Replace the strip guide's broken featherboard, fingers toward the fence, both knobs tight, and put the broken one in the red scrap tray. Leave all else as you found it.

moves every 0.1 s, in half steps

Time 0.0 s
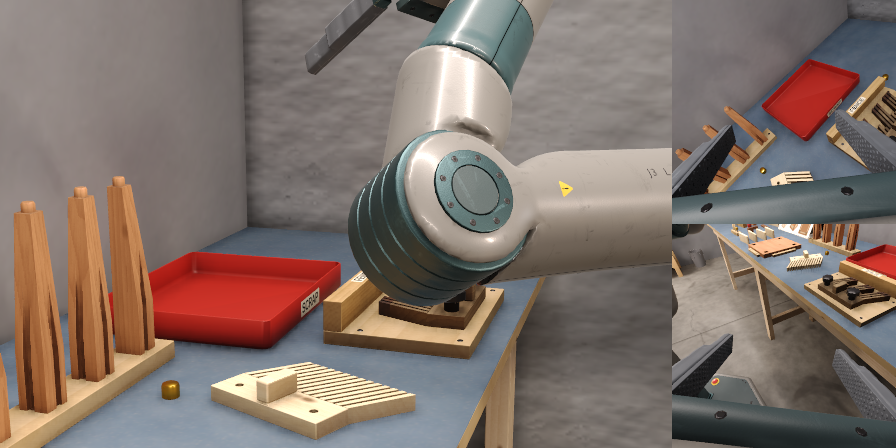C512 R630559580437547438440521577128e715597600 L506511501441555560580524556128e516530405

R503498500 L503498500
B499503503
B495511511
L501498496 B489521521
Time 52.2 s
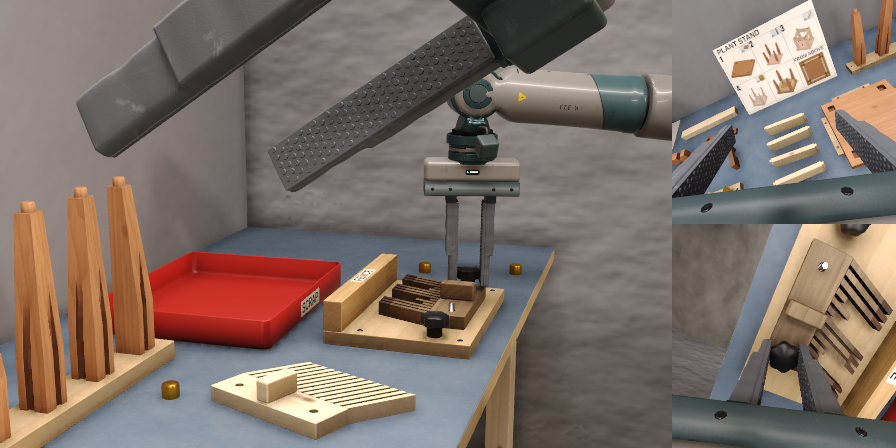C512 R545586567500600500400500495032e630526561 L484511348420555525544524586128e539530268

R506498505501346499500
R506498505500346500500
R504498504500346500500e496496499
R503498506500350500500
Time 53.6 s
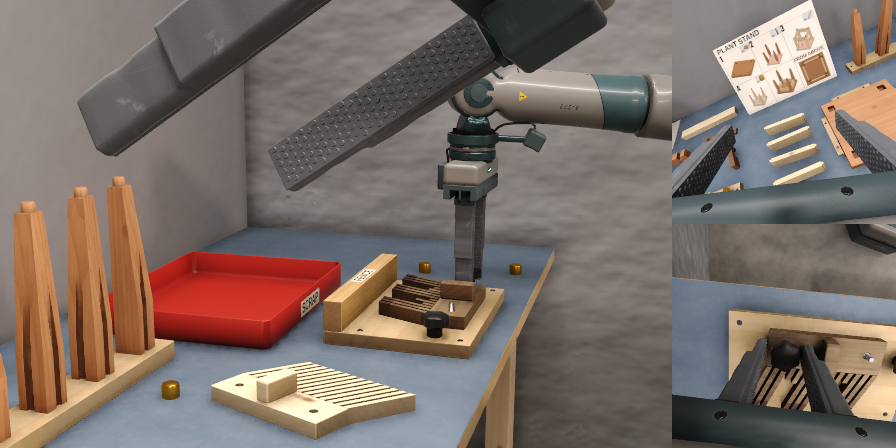C512 R545586568500600500455500411044e630526561 L484511348420555525544524586128e539530268

R503500500500648500500
R503500500500652500500
R503498500500652500500e491494497
R503498500500652500500
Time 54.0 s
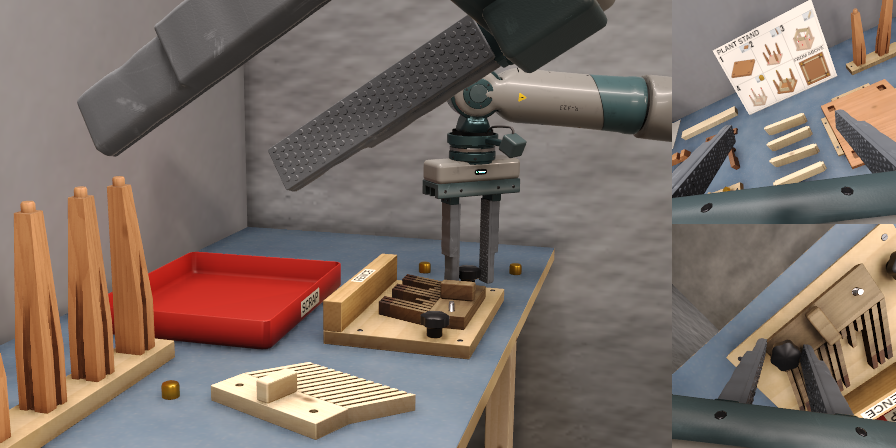C512 R545586568500600500404500472044e630526561 L484511348420555525544524586128e539530268

R501498499500654500500
R501498499499654501500
R501498499499654501500
R503498500500654500500
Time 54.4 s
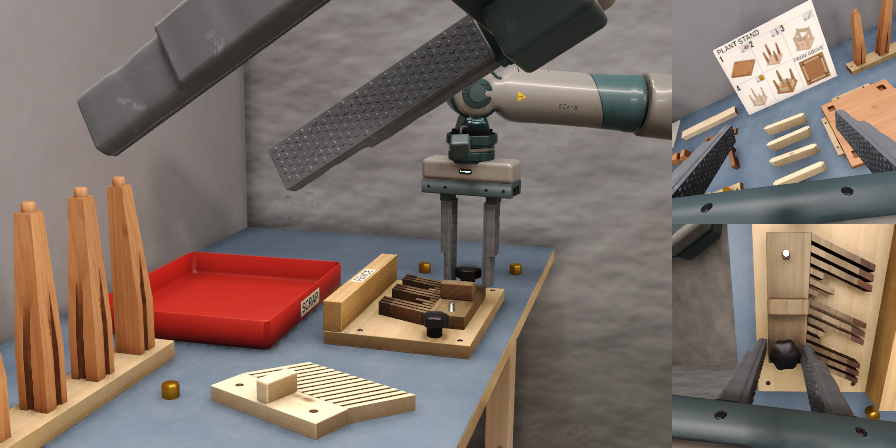C512 R545586567500600500416500554044e630526561 L484511348420555525544524586128e539530268

R503498500500654500500
R503498500500654500500e500494500
R503498500501652501500
R501498501501652501500
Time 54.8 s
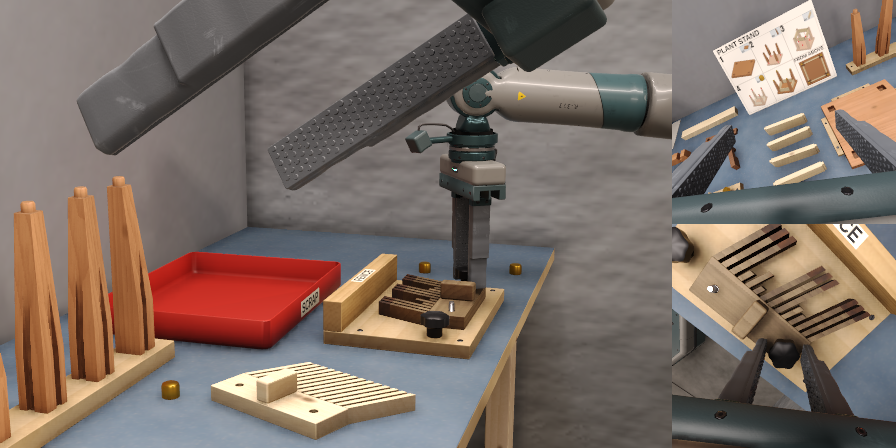C512 R545586567500600500486500599044e630525561 L484511348420555525544524586128e539530268

R503500500500654500500
R500498500500654500500
R501498499500654500500
R501498499500654500500e494492497
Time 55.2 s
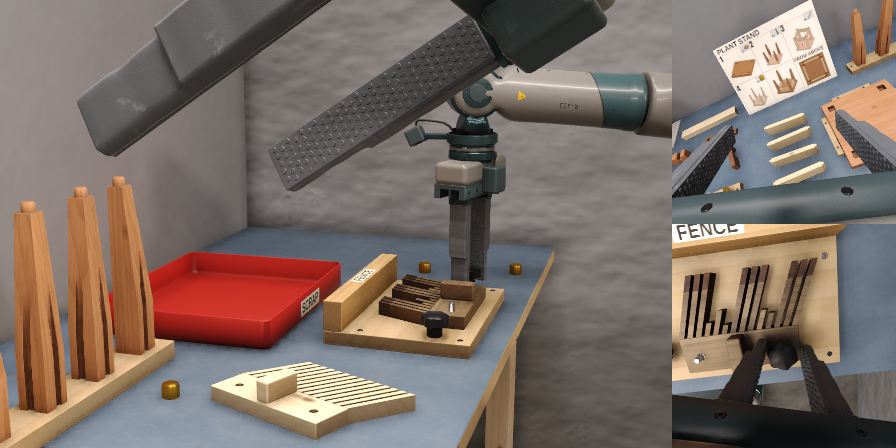C512 R545586567500600500565500576044e630525561 L484511348420555525544524586128e539530268

R503498500500654500500
R503498500500654500500
R503498500500654500500
R503498500500652500500
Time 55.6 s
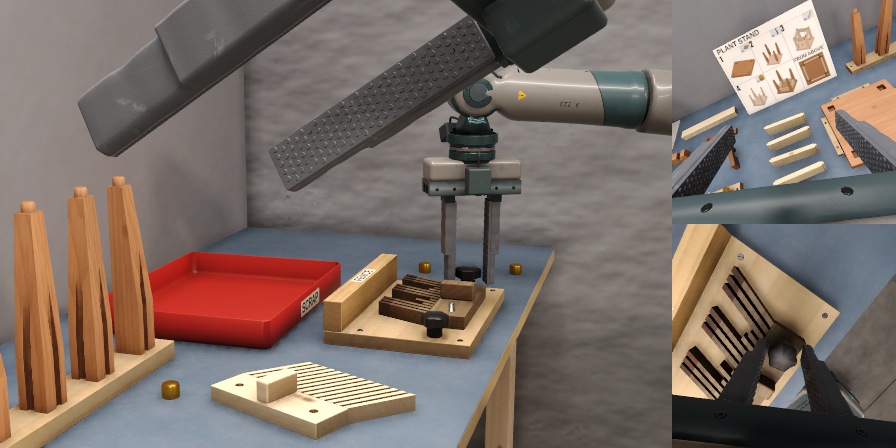C512 R545586567500600500600500501044e630524561 L484511348420555525544524586128e539530268

R503498500500652500500
R503498500500650500500
R503498500500616500500
R503498500500570500460
